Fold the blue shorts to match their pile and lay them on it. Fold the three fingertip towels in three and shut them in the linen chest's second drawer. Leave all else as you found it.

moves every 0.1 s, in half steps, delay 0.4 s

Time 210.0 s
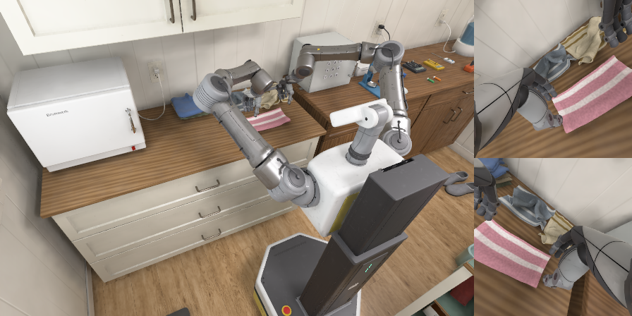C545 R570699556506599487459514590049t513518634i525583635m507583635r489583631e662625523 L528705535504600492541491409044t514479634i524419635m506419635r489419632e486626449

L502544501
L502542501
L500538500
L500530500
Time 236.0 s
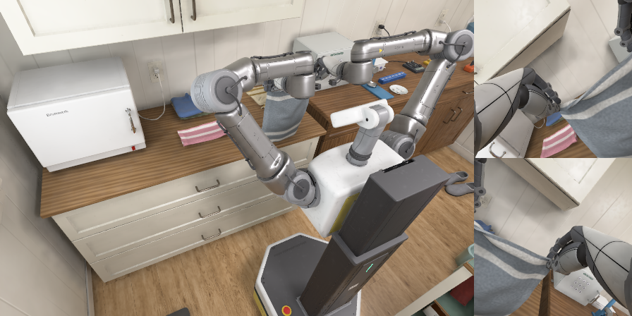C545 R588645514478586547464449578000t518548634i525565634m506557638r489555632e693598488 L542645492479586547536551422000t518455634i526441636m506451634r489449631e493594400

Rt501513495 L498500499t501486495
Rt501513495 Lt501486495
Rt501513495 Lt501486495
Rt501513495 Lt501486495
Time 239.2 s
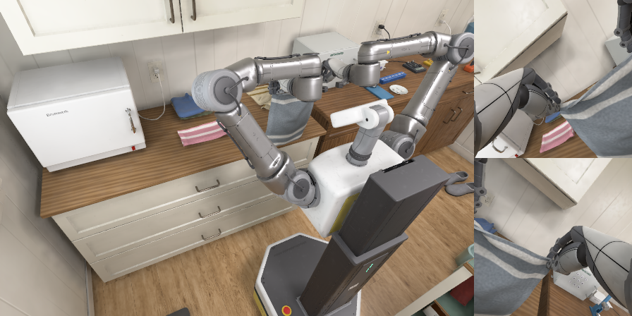C545 R592645509479587545464450579000t518548634i525565634m506557638r489555632e695600488 L546645488479587546536550421000t518455634i526441636m506451634r489449631e493594401

R511510483489500495500t501513495 L502520478489500495500t501486495
R512516481485500493500t501513495 L501526477485500493500t501486495
R509520487485500493500t501513495 L500528481484500492500t501486495
R504528493485500493500t501513495 L498536492484500492500t501486495
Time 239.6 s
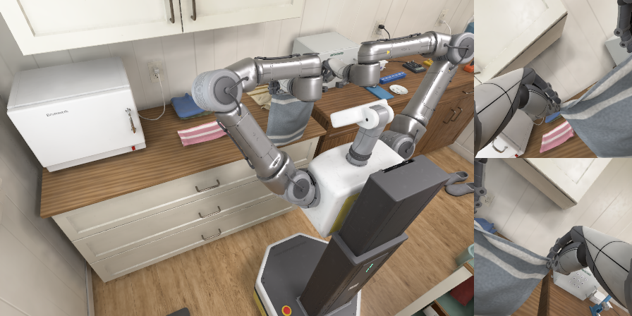C545 R592645509479587545464451579000t518548634i525565634m506557638r489555632e695600488 L546645488480587545536550421000t518455634i526441636m506451634r489449631e492594401

R500536500484500492500t501513495 L497542501485500493500t501486495
R497542508484500492500t501513495 L496544507485500493500t501486495
R495544511485500493500t501513495e487506520 L495544511484500495500t501486495e493510526
R492540516489500495500t501513495e486506517 L493538515489500495500t501486495e494508525
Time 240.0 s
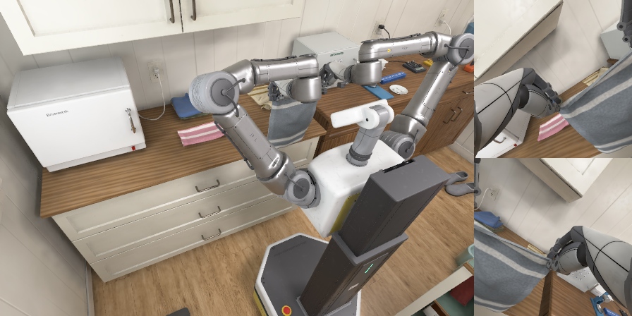C545 R595649506483591537462460583000t518548634i525565634m506557637r489555632e696601489 L546651483484592537538540417000t518455634i526441636m506451634r489449631e490596401

R490530520492500497500t501513495 L490530520493500496500t501486494
R486524529t501513495 L483524530495500497500t501486494
R481522540497500498500t501513495 L481522540497500498500t501486495
R477522547497500498500t501513495 L477522547497500498500t501486495
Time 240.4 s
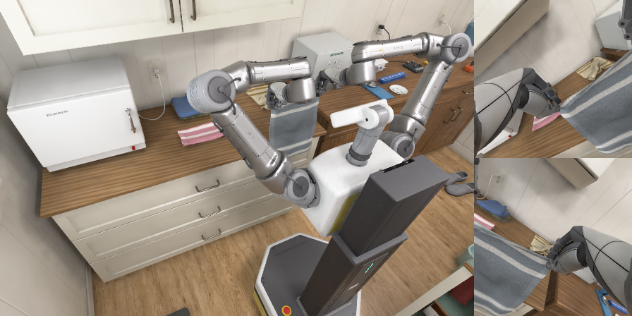C545 R594659507489596526460472587000t518548634i525565634m506557637r489555632e694603493 L545661485488596526540528413000t518455634i526441636m506451634r489449631e489598407

R477520552496500500500t501513495 L475520550t501486495
R477520552t501513495e480512523 L476520549498500499500t501486495e495514530
R479522548498500499500t501513495 L478522545497500498500t501486495e496514528
R479522544498500499500t501513495 L480522542t501486495
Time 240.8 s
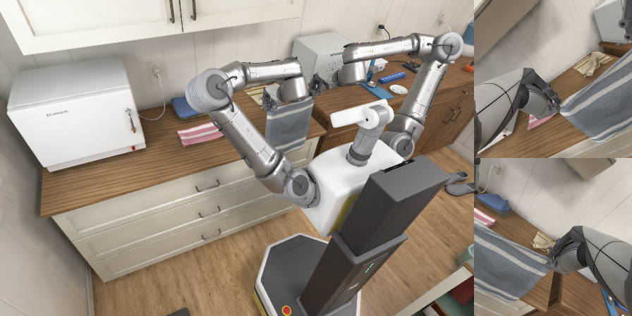C545 R590666515491597521459478589000t518548634i525564634m506557637r489555632e689605499 L542668493491597521541523412000t518455634i526441636m506451634r489449631e486602414

R479522544498500499500t501513495 L480522542498500499500t501486495
R478522545498500499500t501513495 L480522542498500499500t501486495
R480522546497500501500t501513495 L480524542498500499500t501486495
R480522546497500501500t501513495 L479522541498500499500t501486495
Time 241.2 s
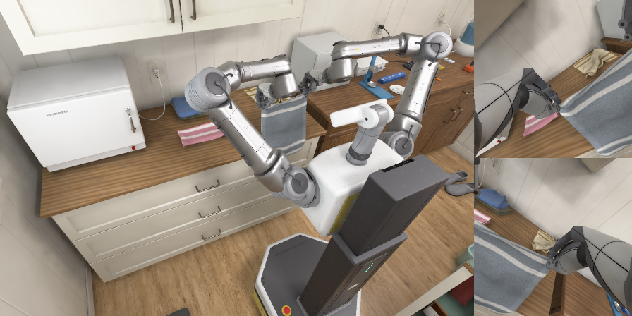C545 R586670525492598518459480589000t518548634i525564634m506557637r489555632e685607503 L537672503492598518541520411000t518455634i526441636m506451634r489449631e485605419

R478522545498500499500t501513495 L480522539498500499500t501486495
R478522545498500499500t501513495e471514519 L481522540498500499500t501486495
R478520545498500499500t501513495e474514519 L480522542498500499500t501486495e501518529
R480520546t501513495e474516522 L480520542498500499500t501486495e502516527
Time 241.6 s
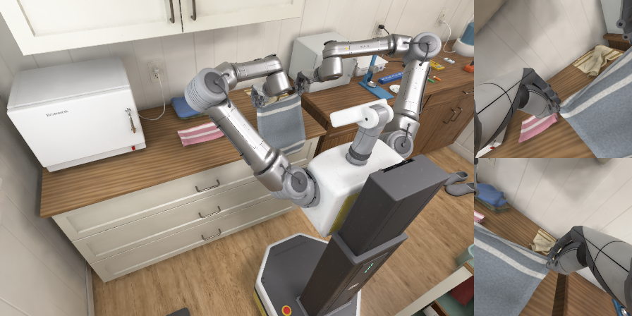C545 R581676536493599515459483590000t518548634i525564634m506557637r489555632e680611508 L533678513493599516541517411000t518455634i526441636m506451634r489449631e484609426

R479518544499500502500t501513495 L480518542t501486495
R479518544t501513495 L480516542t501486495
R480518542t501513495 L479518541t501486495
R480518542t501513495 L479518541t501486495
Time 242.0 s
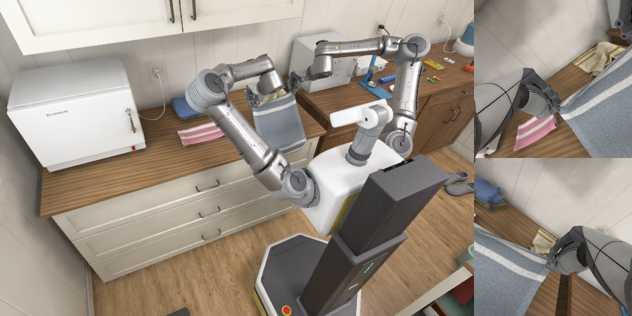C545 R575682548495599513459486590000t518548634i525564634m506557637r489555632e673615514 L528684523494599513541514410000t518455634i526441636m506451634r489449631e484614433

R481516540t501513495 L481516540t501486495
R481514540t501513495 L482514539t501486495
R482514539t501513495 L482514539t501486495
R482512536t501513495 L484514537t501486495
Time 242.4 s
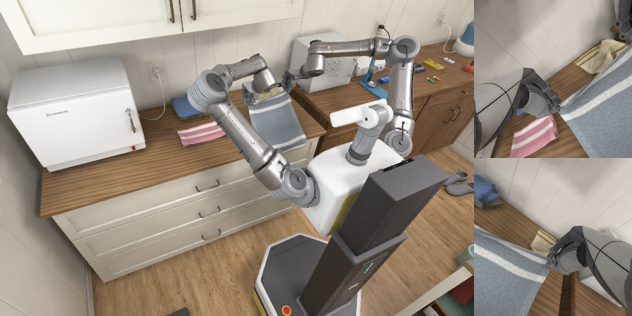C545 R571686557494599512459487590000t518548634i525564634m506557637r489555632e669618517 L523688532494599512541514410000t518455634i526441636m506451634r489449631e484617437

R484512537t501513495e473514513 L482514536t501486495
R485510535t501513495 L483510534t501486495
R487510532t501513495 L484510533t501486495
R488510530t501513495 L485510531t501486495
